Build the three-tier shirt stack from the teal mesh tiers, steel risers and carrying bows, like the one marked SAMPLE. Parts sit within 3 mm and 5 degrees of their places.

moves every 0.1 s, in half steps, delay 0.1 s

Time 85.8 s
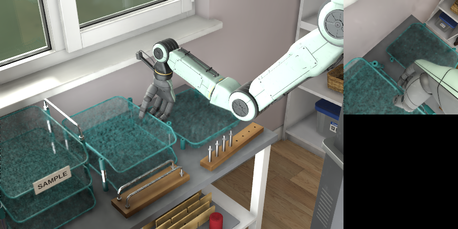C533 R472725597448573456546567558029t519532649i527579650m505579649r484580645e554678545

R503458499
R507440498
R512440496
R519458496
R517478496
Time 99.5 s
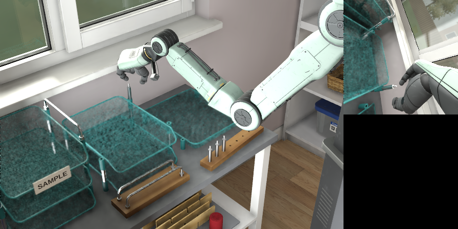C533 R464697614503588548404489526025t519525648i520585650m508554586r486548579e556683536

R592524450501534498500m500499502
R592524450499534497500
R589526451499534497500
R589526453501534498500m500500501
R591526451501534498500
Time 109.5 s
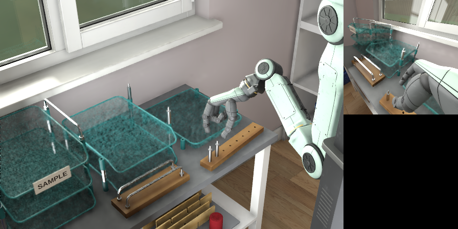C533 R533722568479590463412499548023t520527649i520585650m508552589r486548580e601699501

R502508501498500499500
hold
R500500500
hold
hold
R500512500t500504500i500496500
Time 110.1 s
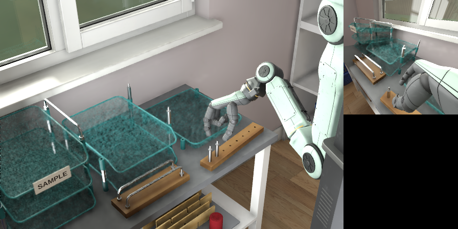C533 R533724568479590461412500548023t520527649i520585650m508552589r486548580e601699501

R503526499t500506500i500495500
R503540499i500495500
R502548501t500505500i501494500
R500542500t500505500i501494500
R500528500t500505500i501494500
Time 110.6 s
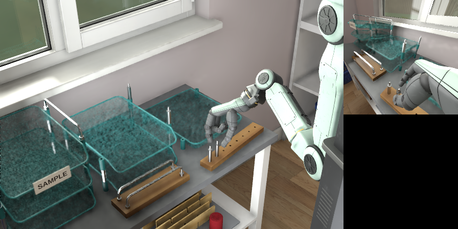C533 R534733567479590461412500548014t520533649i520580650m508553590r486548580e601698499

R500514500t499505500i500495500
Rt499505500i500495500
Rt500505500i500495500
Rt501505500i501494500
Rt500502499i500498499
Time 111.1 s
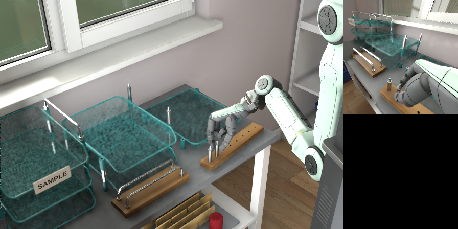C533 R534737567479590461412500548003t519540649i521571651m508553590r486548580e601698498

Rt501506498i501495498m500500498r500500499
Rt501510497i502491497m500499496r500500496
Rt501511497i502490497
Ri502489497m500500496r500500496
Rm500500496r500500497
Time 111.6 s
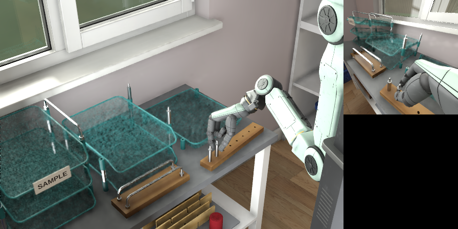C533 R534737567479590461412500548000t519542649i522570650m508552586r486548576e601698498

R500498500m500500496r500500497
R500484500m500500496r500501497
R500466500m500500496r500501497
R497440501
R493418502500502500500m500500497r500501497
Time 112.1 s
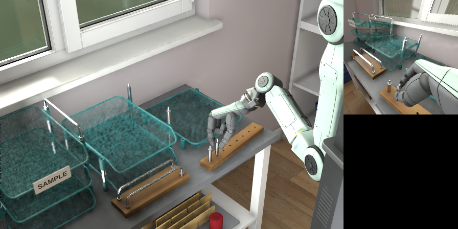C533 R534733567479590462412500548000t519542649i522569650m508552580r486549571e601698498

R482408502
R468406500498504499500t502511497m500501498r500501498
R447416503498508499500
R428432504498512499500m500502499r500502499
R411456502498514499500
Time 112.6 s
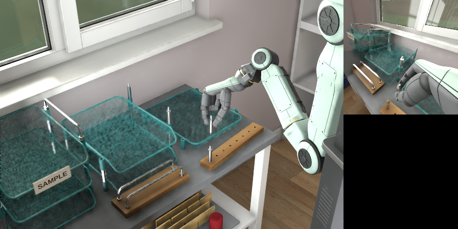C533 R526709568478590463414500552001t519542649i522570650m508553576r486550568e598698507

R402478503498514499500
R400490505498516499500
R398494504500516500500
R398496504500516500500
R398498504501518503500
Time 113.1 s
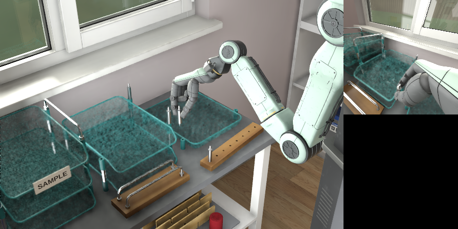C533 R499702569475590464422503563001t519542649i522570651m508554576r486552567e587697518

R398498504501518503500
R398498504501516503500
R398498504503516503500
R398498504503518503500
R400498505504518501500
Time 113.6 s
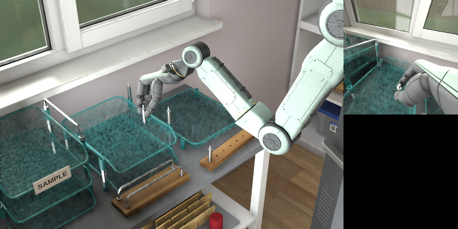C533 R470701570469590469433503574001t519542649i522570651m508555576r486552567e572693524

R399498502504518501500
R399498502501518503500
R398498504501516503500t503510497i501490496
R400498505504516501500
R400498505502518501500
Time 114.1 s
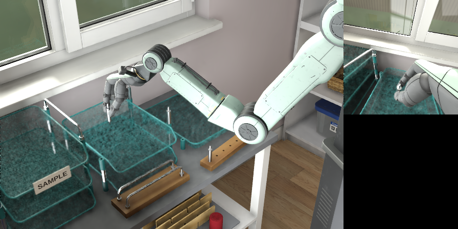C533 R441700571463590475446501584001t519542649i522569650m508555576r486552567e553684527

R400500505502518501500
R402500503502516501500
R413504503502514501500
R425508506502514501500
R443514504502510501500
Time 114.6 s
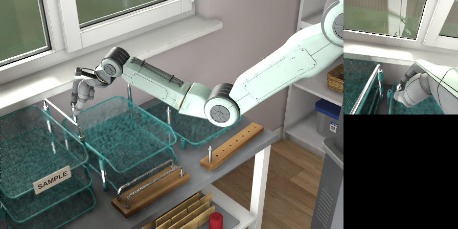C533 R414699572460590481459501591001t521542649i522570650m508555576r486552567e532669528

R466520504502506501500
R486522503
R497514503
hold
hold
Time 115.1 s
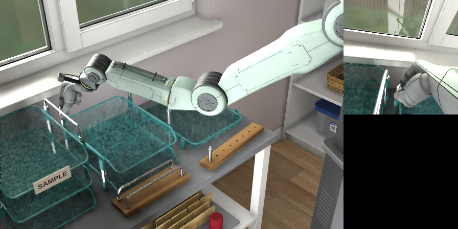C533 R405703573459590484464500593001t521542649i522569650m508555576r486552567e524661528

hold
hold
R500504500
R500506500
R502508501
R502510501
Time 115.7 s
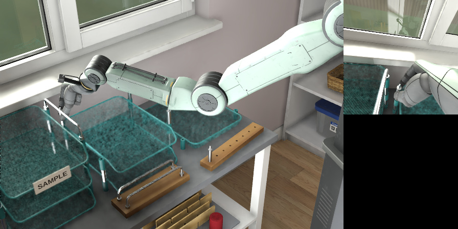C533 R405704573459590484464500593001t521542649i522569650m508555576r486552567e524661528

R502512501t500511497i501490497
R500510500
R500510500
R501510498
R501510498
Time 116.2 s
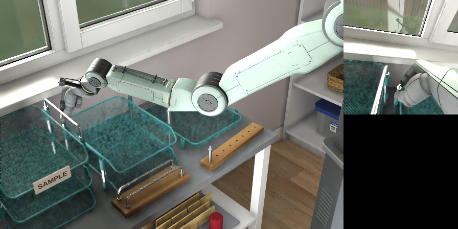C533 R405707573459590484464500593001t520542649i521570650m508555576r486552567e525661528

R500508500
R502506501
R502502501
hold
hold
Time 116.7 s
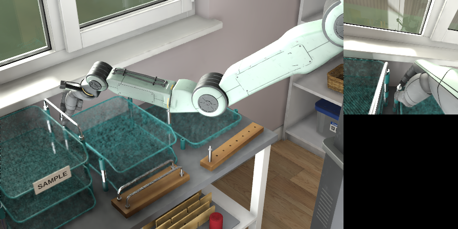C533 R405709573459590484464500593001t520542649i521570650m508555576r486552567e525661528

hold
R500500500t500505499i501495499
Rt501500500i500499500
Rt500499500i500501500
hold
R500498500t500499500i500501500
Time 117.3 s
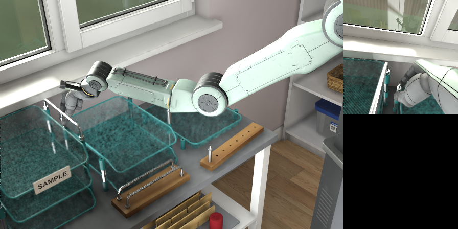C533 R405709573459590484464500593003t520540649i521571651m508555576r486552567e525661528

Ri500501500
R500494500t500495499i499505499m500500501r500500501
R500490500t500493500i499508500m500501504r500498505
R500482500t500490500i499510500m500498508r500499506
R504476500t500491500i499509500m500496507r500499506
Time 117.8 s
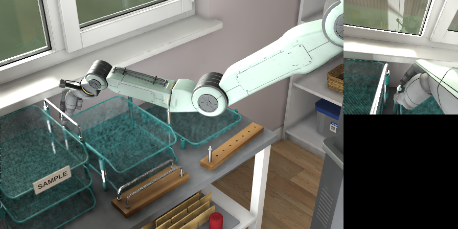C533 R405708573459590484464500593011t520536649i521576650m508555577r486551569e525661528

R524468499500496500500m500499507r500499506
R548466497498492499500m500500506r500498505
R570476495498486499500m500500503r500498504
R583490495498482499500m499500502
R592500494496480499500
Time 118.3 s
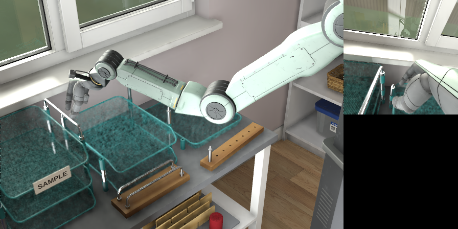C533 R414700572460590482459500591023t520527649i520585650m508552588r486549579e533669528

R599502493496480499500
R604504492498478499500
R604504492499478497500m500500501
R604504492499478497500
R604504492498478499500
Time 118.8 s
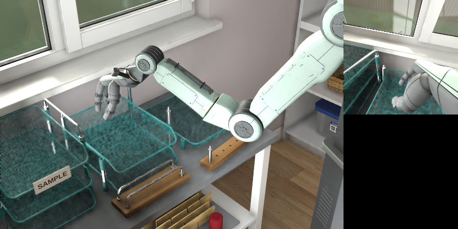C533 R442701569465590474442502582023t520527649i520585650m508552589r486548579e553685527

R604504491498478499500
R604504491500480500500
R602504490500480500500
R602504490500478500500
R602504492500478500500
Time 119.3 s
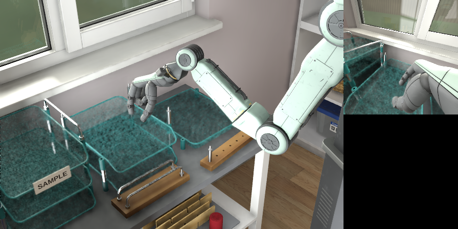C533 R471701566470590468428500569023t520527649i520586650m508552590r486548579e574693522

R604504492498478499500
R604504491498478499500
R602504490498478499500
R602506492499478497500
R602510492499478497500
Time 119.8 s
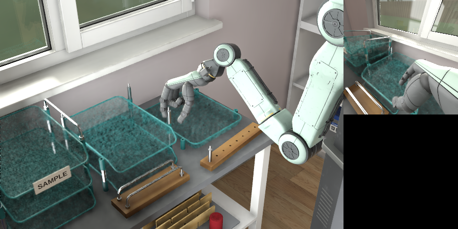C533 R499702563476590463415499553023t520527649i520586650m508552590r486548579e589697516

R595528491498480499500
R586550492498482499500
R566568495499486497500
R542580497499490497500
R522572498
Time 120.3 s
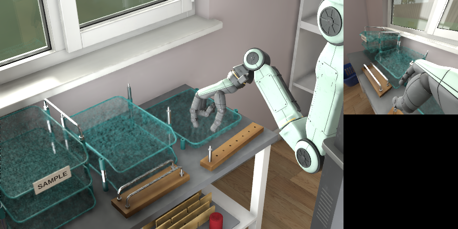C533 R522710561482590460408499539023t520527649i520586650m508552590r486548579e598699507

R509550499
R503526499
R500512500
hold
hold
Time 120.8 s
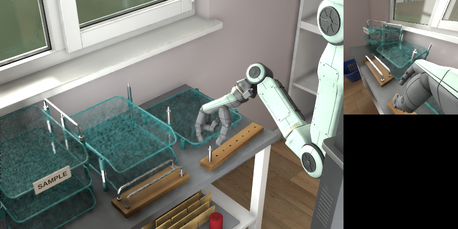C533 R527724560484590458407500536023t520527649i520586650m508552590r486548579e600699502

hold
R502512501t500502500i500498500
R502526501t500505500i500495500
R502540501
R500548500t499504500i500495500
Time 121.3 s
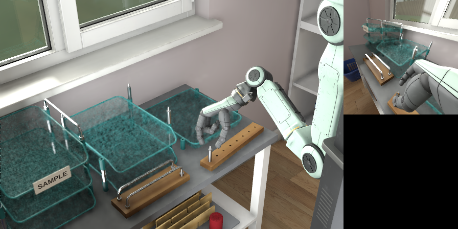C533 R527728561484590459407500536018t520530649i520583650m508552590r486548579e601699502

R500544500t499504500i500495500
R500532500i501495500
R502516501t500504500i500495500
R500504500502500501500t500504500i500495500
Rt500504500i500495500
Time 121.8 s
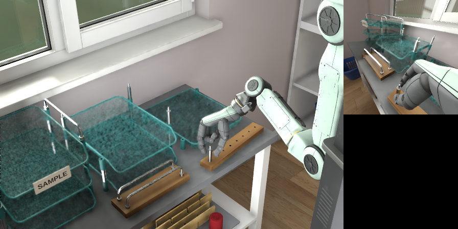C533 R527737561484590459407500536009t519536649i521576650m508552590r486548579e601699500

Rt500504500i501494500
Rt500504500i501494500
Rt500504500i501494500
Rt500501499i500497499
Rt501505498i501495498m500500498r500500499
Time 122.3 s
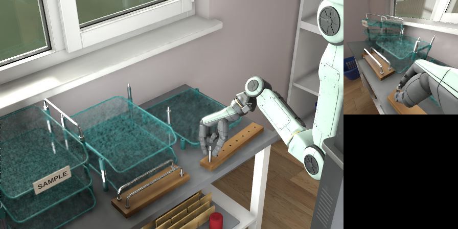C533 R527737561484590459407500536002t519540649i522569651m508552590r486548579e601698500

Rt501510497i501491496m500500496r500500496
Rt501511497
R500496500i501491497m500500496r500500496
R500484500m500500496r500500497
R498466499r500500497
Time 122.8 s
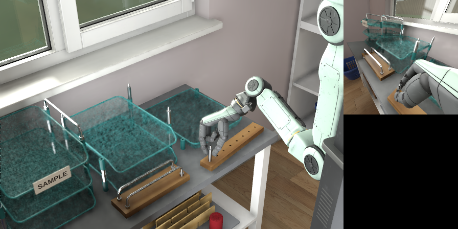C533 R527736561484590459407500536001t519540648i522568650m508552585r486548575e601699500

R487446495500504500500m500500496r500501497
R469434490500508500500
R443438480500514500500m500500496r500501497
R423450473500520500500
R413460469500522500500m500500497r500501497
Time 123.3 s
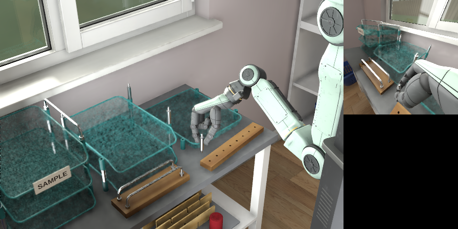C533 R517721558481590461410500544001t519540648i522568650m508553579r486549570e601699501

R410466468499522502500
R407468469499524502500m500501498r500502499
R407470469499524502500
R410470468499524502500
R410470468499524502500
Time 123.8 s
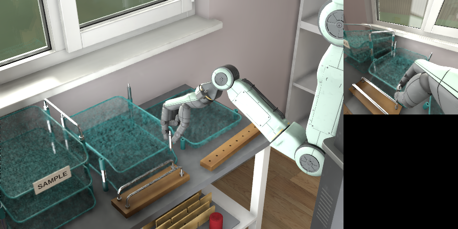C533 R492712549473590466422501562001t519541648i522568650m508554576r486552568e597699506

R407468469501524503500
R407468469501524503500
R408468467500524500500
R410470468500524500500
R410470468499522502500
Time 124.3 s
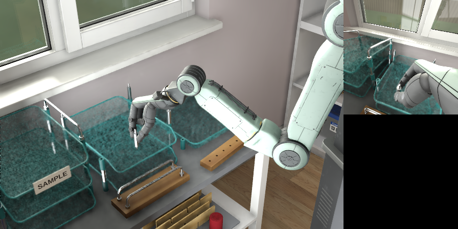C533 R466703540466590473439501579001t519541648i522568650m508554576r486552568e580696511

R410474468499522502500
R413486469502522501500
R425504471502520501500
R455518483500512500500
R483524494
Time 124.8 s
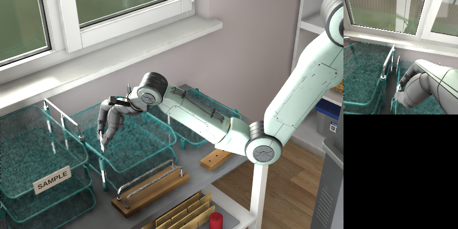C533 R442701532461590480455500589001t519541648i522568650m508554576r486552568e559690509

R497518501
hold
R502502501
hold
hold
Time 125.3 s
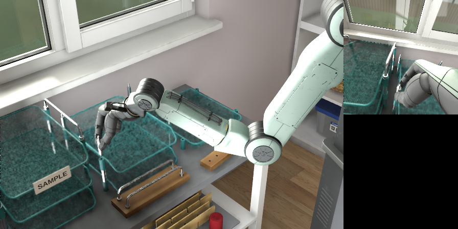C533 R442704532461590480456500590001t519541648i522568650m508554576r486552568e559690508

hold
hold
R500502500
R501506498
R503510499
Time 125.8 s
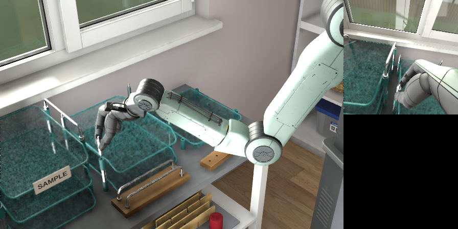C533 R441704532461590480456500590001t519541648i522568650m508554576r486552568e559690508

R502510501
R502510501
R500510500
R500510500t502510498r500500499
R500510500
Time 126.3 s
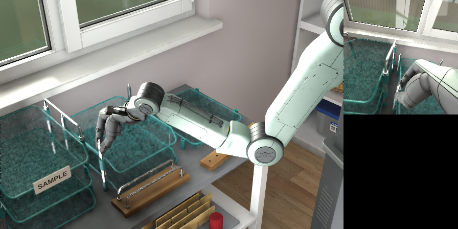C533 R442707532461590480456500590001t519541648i522568650m508554576r486552568e560690508

R500510500
R500508500
hold
hold
hold
R500500500t501505499i501495499
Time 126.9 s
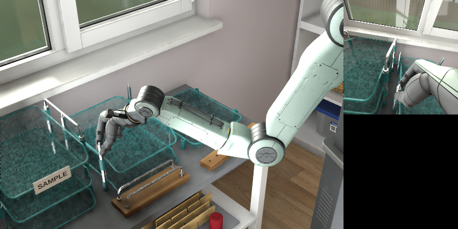C533 R442709532461590480456500590001t519541649i522569650m508554576r486552567e561691508

Rt500500499i500499500
Rt500499500i500501500
hold
R502498501t500499500i500501499
R502496501i500501500
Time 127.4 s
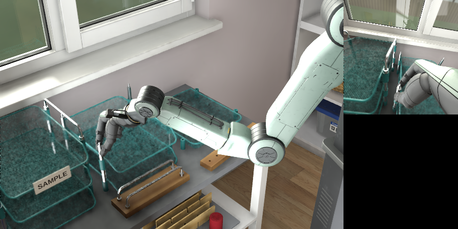C533 R442709532461590480456500590004t519539649i521570650m508554576r486552567e561691508

R500494500t500495500i499505500m500500501r500500501
R500492500t500493500i498509500m500500502r500498506
R500490500t500490500i498511500m500499508r500497508
R500486500t501492500i499510500m500499505r500497508
R500472500m500497506r500499506
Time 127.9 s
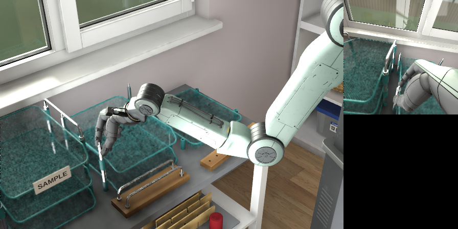C533 R442707532461590480456500590018t519530649i520581650m508553581r486549574e560691508

R502460501t500498500m500498505r500500504
R503466503
R503478508
R502488505m500501502r500500501
hold
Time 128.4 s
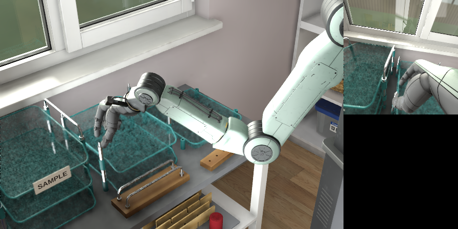C533 R442700533461590481456500590022t519527649i520585650m508550587r486548579e558689509

hold
Rm500501501
Rm500501501
Rt500496501i500506501m500501506r500500501
Rt500484502i500514502m498507527r500498515
Rt500471501i503529501m497534552r498513546
Rt500468498i506530498m498563551r497547562
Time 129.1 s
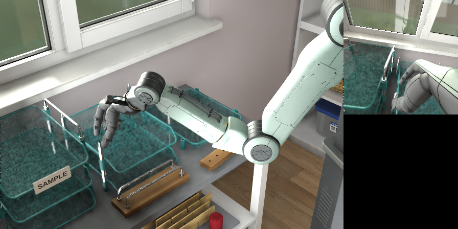C533 R442699533461590480456500590033t519521650i520593652m507552599r486547584e557689509

Rt500477497i505520497m501558530r497576545
Ri504510497m499534506r500554518
Rm499517500r501525500
Rr500512498
Rm500506500
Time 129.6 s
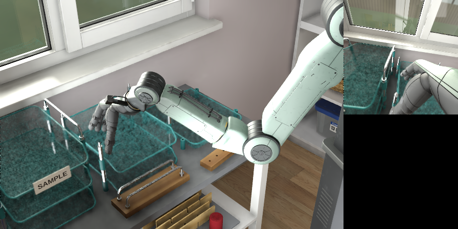C533 R442699533461590480456500590114t519488648i527622650m505620650r484617647e558689509

Ri500504499
hold
hold
hold
hold
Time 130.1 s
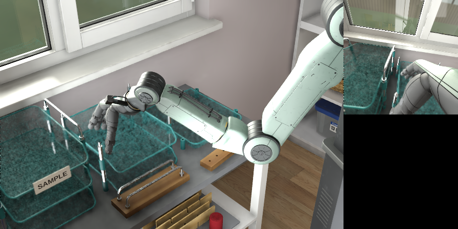C533 R442699533461590480456500590115t519487647i527625649m505626650r484626646e558689509

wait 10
R504496506500498500500t500507501i500496501m500498500r500498500
R508494514501492498500t500510501i500492501m500494500r500495500
R515498527503480497500t500512501i500490501m500491500r500492500
R522504538504472495500t500511500i500490500m500490500r500490500
R526508544502468494500t500511500i500490500m500490500r500489500
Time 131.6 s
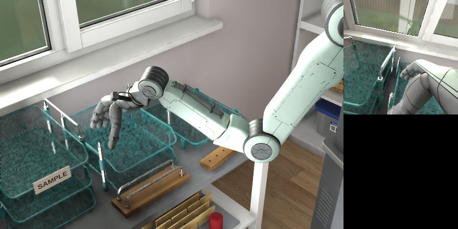C533 R445699537465591478446500584098t519499649i527615650m505618650r484619646e559690511

R527510547505466493500t500510500i500490500m500489500r500489500
R527512547505466493500t500510500i500490500m500489500r500490500
R528512545505466493500t500511500i500490500m500489500r500490500
R529510547506464496500t500510500i500490500m500490500r500490500
R529510547506464496500t500510500i500490500m500490500r500489500
